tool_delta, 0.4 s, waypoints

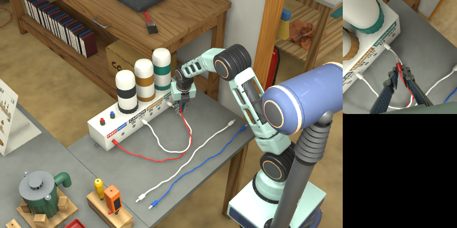R 38 1326 1273, -5 98 21, 97 0 23, 14. Base. Camera 1422, 0 73 68, 100 0 0

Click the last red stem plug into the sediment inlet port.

R479422520509500459486 B500500500
